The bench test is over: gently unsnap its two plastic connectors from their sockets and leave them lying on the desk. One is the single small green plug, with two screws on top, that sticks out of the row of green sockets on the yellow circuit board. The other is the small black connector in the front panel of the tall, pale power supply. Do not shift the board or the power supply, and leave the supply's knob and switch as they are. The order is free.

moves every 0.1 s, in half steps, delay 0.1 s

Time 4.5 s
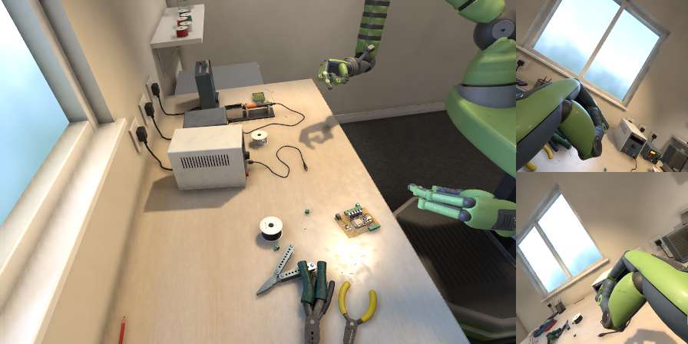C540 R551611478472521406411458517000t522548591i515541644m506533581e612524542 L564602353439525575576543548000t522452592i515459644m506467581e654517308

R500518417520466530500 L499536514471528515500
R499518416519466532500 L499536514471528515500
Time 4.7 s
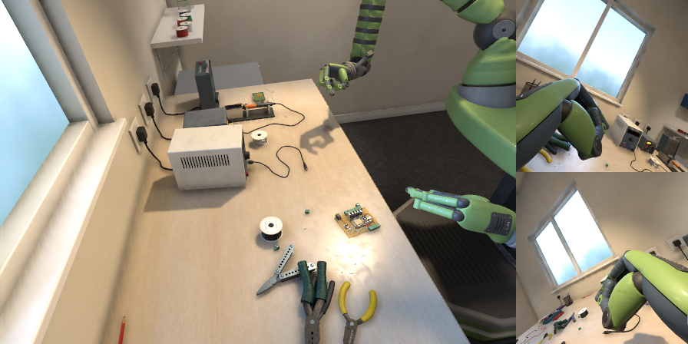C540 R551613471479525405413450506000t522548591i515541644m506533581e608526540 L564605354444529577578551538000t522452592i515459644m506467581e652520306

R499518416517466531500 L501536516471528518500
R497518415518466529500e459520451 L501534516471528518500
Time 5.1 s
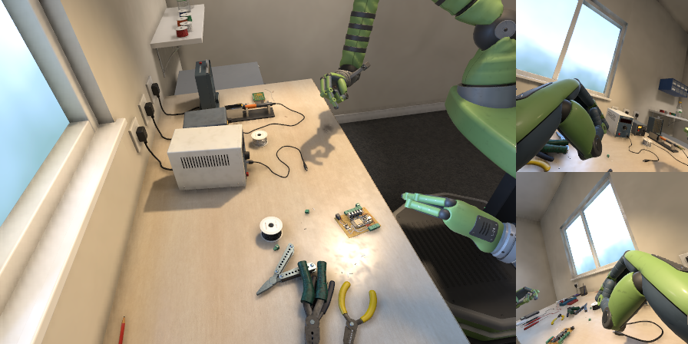C540 R551617457493532406424437484000t522548591i515541644m506533581e601531534 L565612357453537580576562516000t522452592i515459644m506467581e647526304

R500516414519466532500 L499536517471528515500
R500516414519466532500 L498536519471528515500
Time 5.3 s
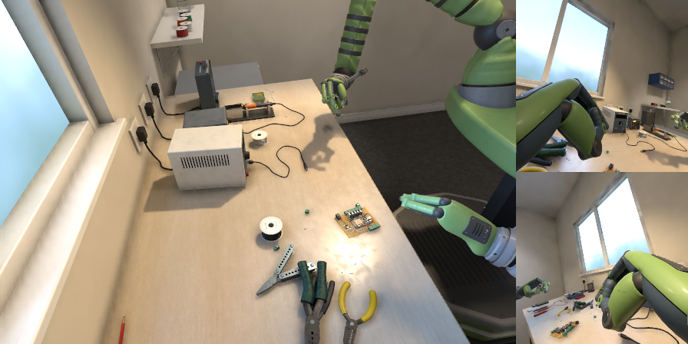C540 R551618451499537407432432474000t522548591i515541644m506533581e598532530 L565615358457541581574567505000t522452592i515459644m506467581e645528304

R500518414520466530500 L498536519469528517500
R500518414520468530500 L498536519471528518500
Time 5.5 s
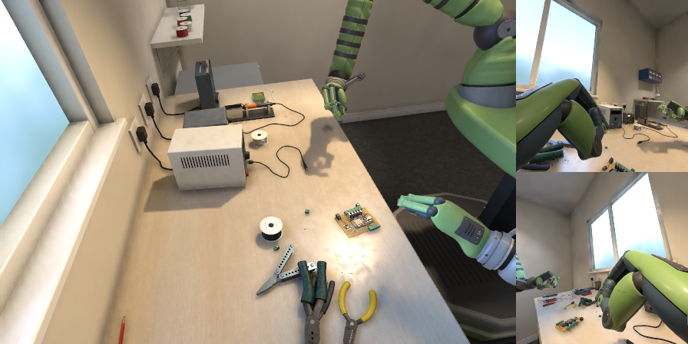C540 R551620443504542409441428464000t522548591i515541644m506533581e595533525 L565619360462546580571570493000t522452592i515459644m506467581e643529304

R500516414518468529500 L499534522471528518500
R501516413518468529500 L497536523472528517500
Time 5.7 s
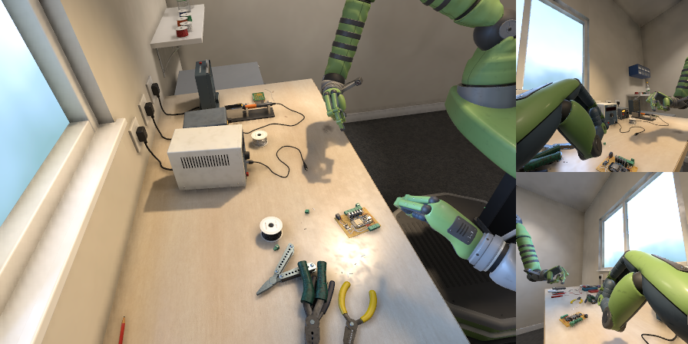C540 R551622437509548413451426454000t522548591i515541644m506533581e593534521 L565622361466551579566573482000t522452592i515459644m506467581e641531304

R501516413518466529500 L496536525471528515500
R503518414520466530500 L495538524471528515500
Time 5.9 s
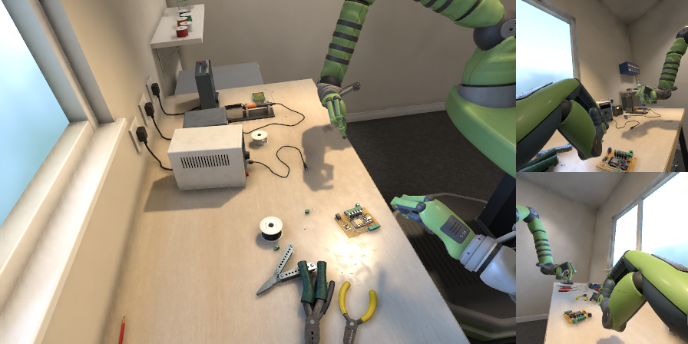C540 R551624430513553416462425446000t522548591i515541644m506533581e591534515 L565625363469555577561574471000t522452592i515459644m506467581e638532305

R503522414519466532500 L495538526469528517500
R503524414519466532500 L491538528471528518500
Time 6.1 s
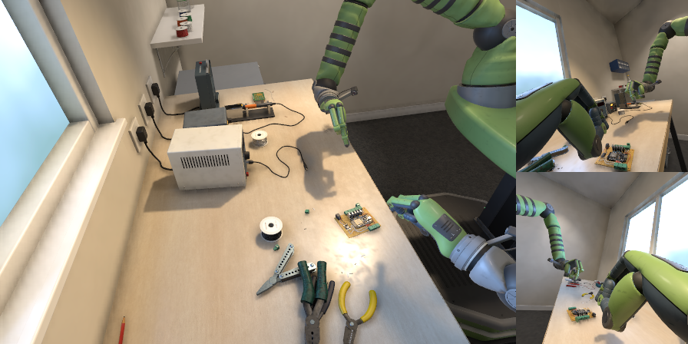C540 R551626423516559421474425439000t522548591i515541644m506533581e589535510 L564629365473560575555574460000t522452592i515459644m506467581e636533306

R506530414520466530500 L490538533472528517500
R506534416518468529500 L486540535473526515500
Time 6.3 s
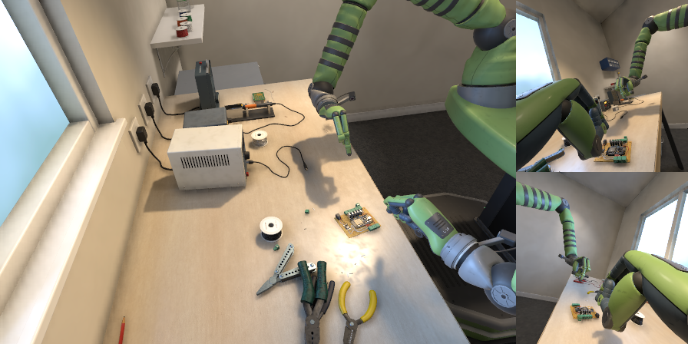C540 R552628416518564426487427433000t522548591i515541644m506533581e588536503 L564632366475565572547573450000t522452592i515459644m506467581e633534307

R508540423517470528500 L486536535475524513500
R509546432515474524500 L486534532477520513500
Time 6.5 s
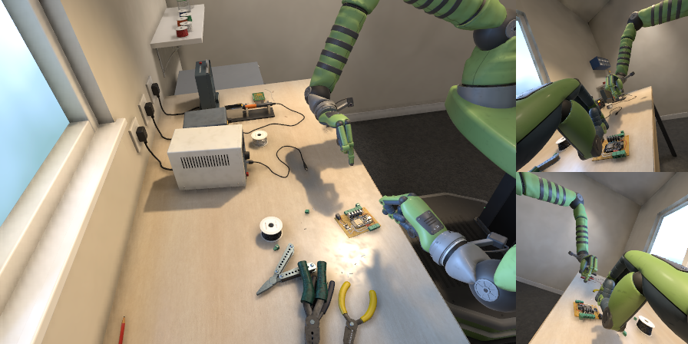C540 R552631409520570431500430429000t522548591i515541644m506533581e587537497 L563636369478569569540571441000t522452592i515459644m506467581e630536309

R509550442513478523500 L488528529480518510500
R509548452511482518500 L491524526483514509500
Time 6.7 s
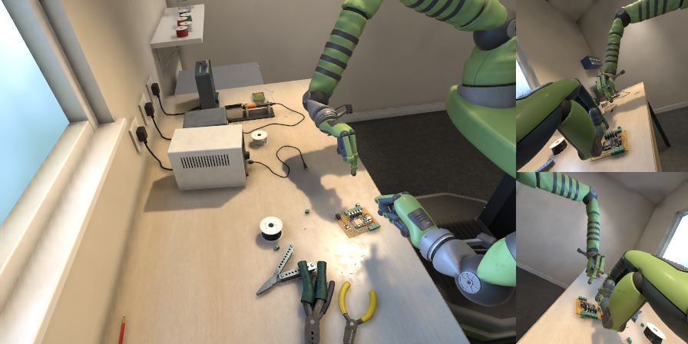C540 R552635403520574436511433426000t522548591i515541644m506533581e586539490 L561640371479573565533568434000t522452592i515459644m506467581e627537311

R508542463509484514500 L491518521487512507500
R507528475506490509500 L495512516491508506500
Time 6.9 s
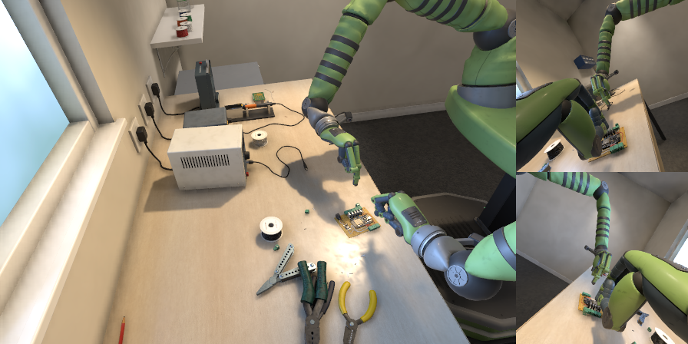C540 R553640399519578440518437425000t522548591i515541644m506533581e585542485 L560642373480576562528565430000t522452592i515459644m506467581e625537313

R505516486504494505500 L498506509
hold
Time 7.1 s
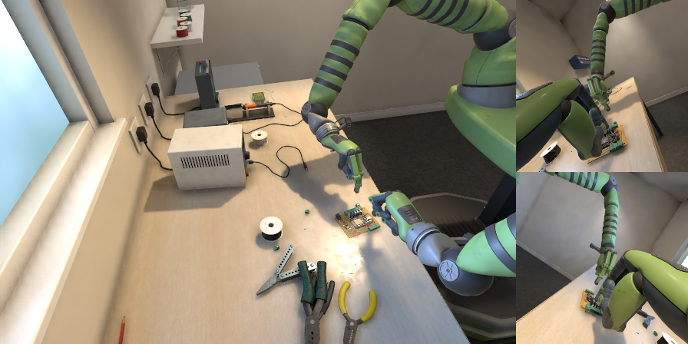C540 R553643396519579442524439424000t522548591i515541644m506533581e584544482 L560644375481577561525564427000t522452592i515459644m506467581e623538314

hold
hold
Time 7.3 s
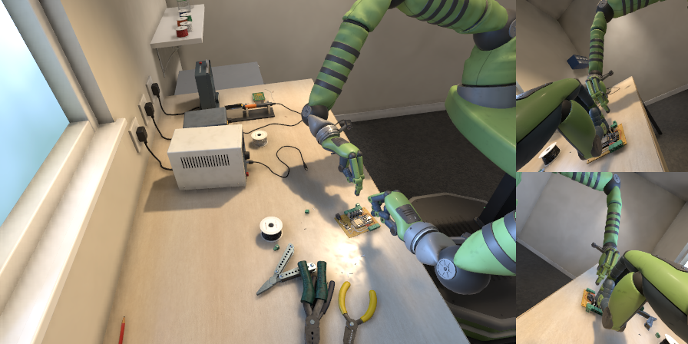C540 R554644395519580443525440424000t522548591i515541644m506533581e584544481 L560644375481578560524563426000t522452592i515459644m506467581e623538314

hold
hold
R502496504 L503496502
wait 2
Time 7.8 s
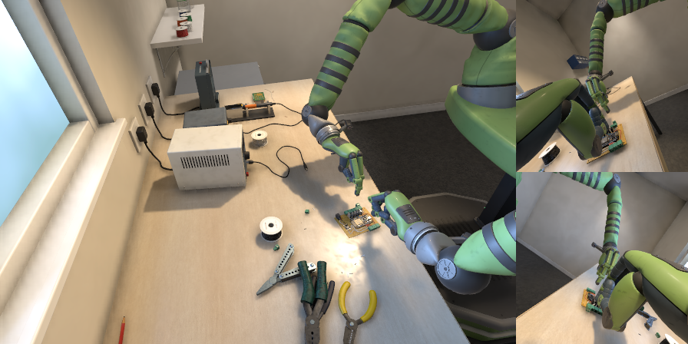C540 R554644396519580443525440424000t522548591i515541644m506533581e584544481 L560644375481578560524563426000t522452592i515459644m506467581e623538314

R503498502
hold
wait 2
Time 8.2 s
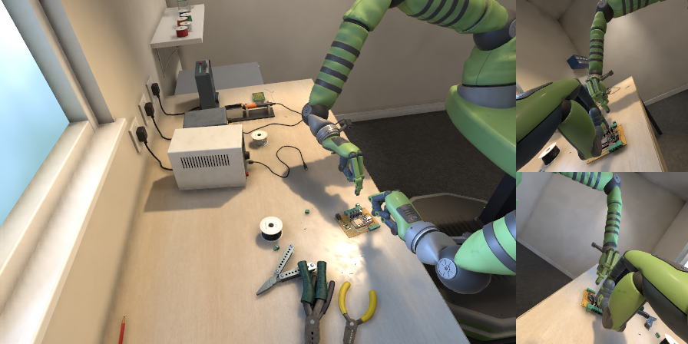C540 R554644396519580443525440424000t522548591i515541644m506533581e584544482 L560644375481578560524563426000t522452592i515459644m506467581e623537314

R503508492 L495508514
R507518485500498500500 L491520526500498500500
R509528479500496500500 L486536535
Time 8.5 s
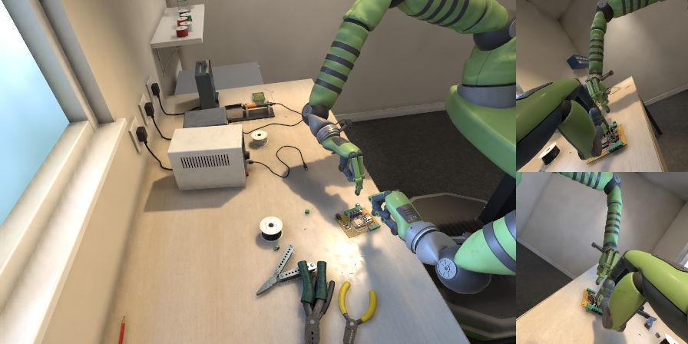C540 R554644396518580443525440424000t522548591i515541644m506533581e584544481 L560644375480578560524563426000t522452592i515459644m506467581e623537314

R507532480 L487542530500496500500
R505530486 L490542523
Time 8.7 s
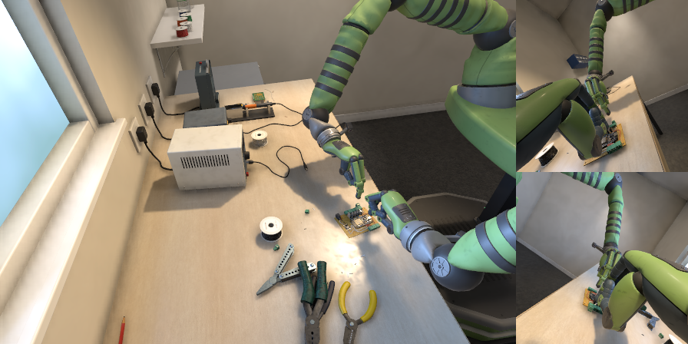C540 R554646394519580443525440424000t522548591i515541644m506533581e584546480 L559647378480578560525563426000t522452592i515459644m506467581e621540315

R505526494 L495536514
R502518501 L500526507
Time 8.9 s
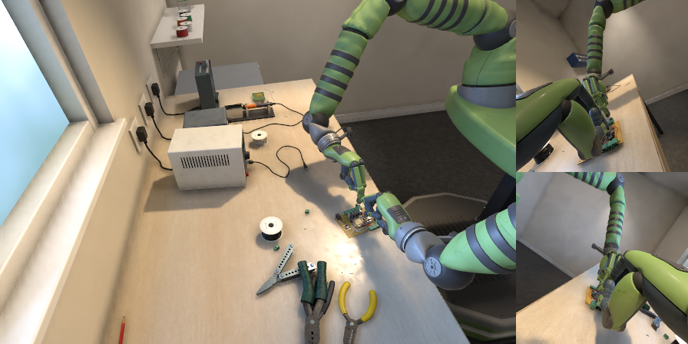C540 R555649392520580443526440424000t522548591i515541644m506533581e583549478 L558650380480577560525563427000t522452592i515459644m506467581e619543315

R500512507
R497508510 L503514502
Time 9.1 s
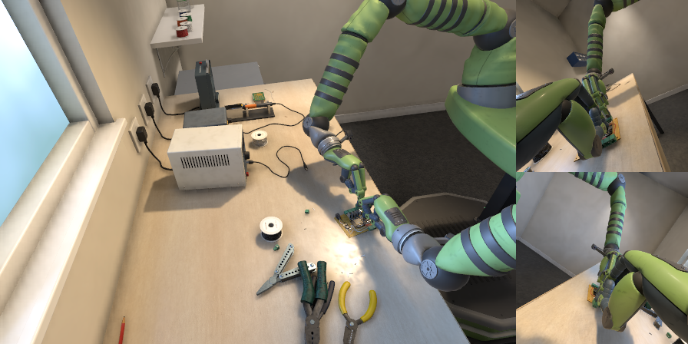C540 R555651392520580443526440424000t522548591i515542644m506533581e583550478 L557652381479577560525564427000t522452592i515458644m506467581e618545315

R495506514 L503516502
R495506516500500500500 Li500502500
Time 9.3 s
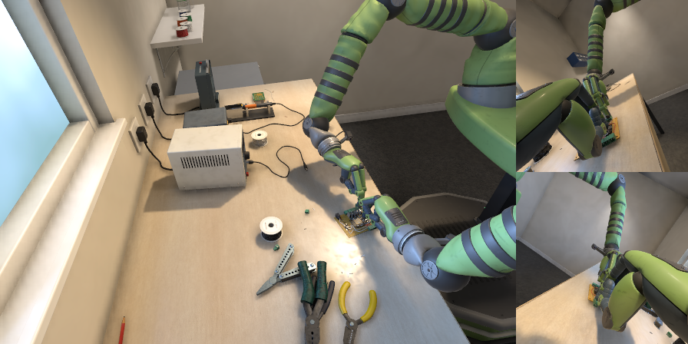C540 R555651392520580443526440424000t522548591i515543645m506533581e582551478 L557652381479577560525564427000t522452592i515457644m506467581e618545315

R494506518i501496498
R495506516 Li501504499
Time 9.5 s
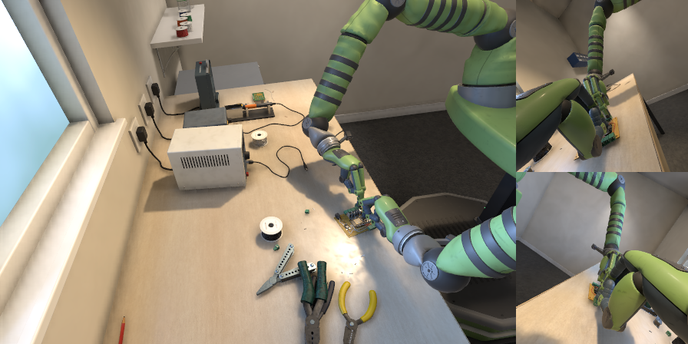C540 R555652393520580443526440425000t522548591i515545645m506534581e582551479 L557652380479577561525564427000t522452592i515456645m506467581e618545314

Ri501493497
Li501506498
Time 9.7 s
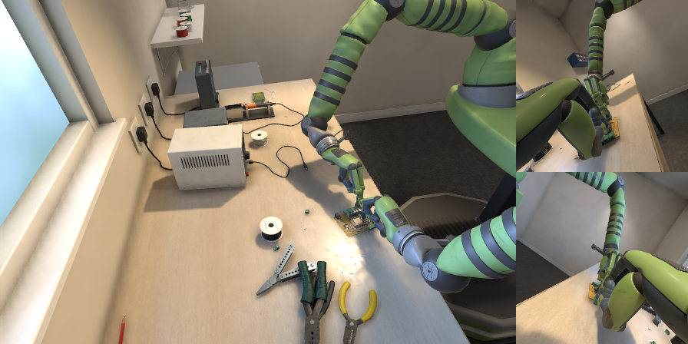C540 R554652394520580443526439425000t522548591i515547646m506534581e582551479 L557653380479577561525564427000t522452592i515455645m506467581e618546314

Ri501491497 Li501507497
Ri502491496 Li501508497
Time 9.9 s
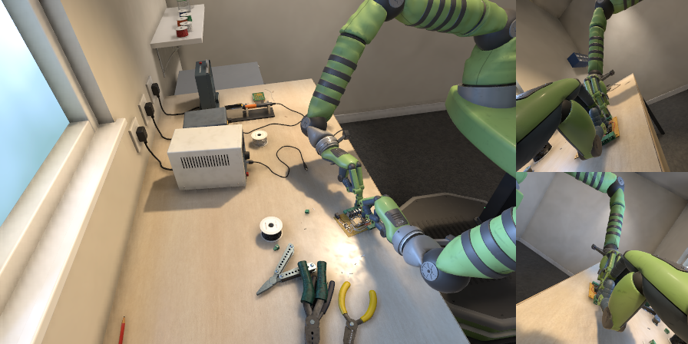C540 R554652394520579443526439425000t522548591i514547646m506534581e582551479 L557653381479577561525564428000t522452592i515455645m506467581e618546314

Ri502490496
R498504509i502489495 L502514501i502509497
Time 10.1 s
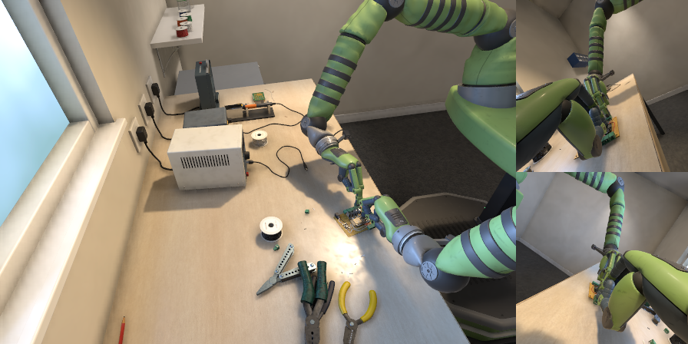C540 R554652394520579443526439425000t522548591i515546645m506534581e582551479 L557653381479577561525564428000t522452592i515455645m506467581e618546314

R497504513i502489495 Li502510496
R495506519i502488495
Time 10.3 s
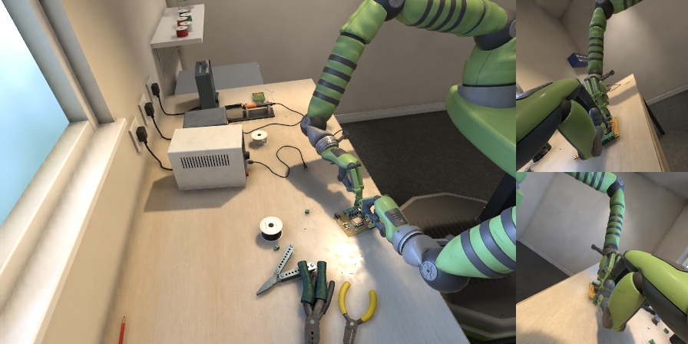C540 R554652395520579443526439425000t522548591i515544645m506533581e582551479 L557653381479577561525564428000t522452592i515455645m506467581e618546314

R496506522i502489496 Li501511496
R493506525 Li502512495
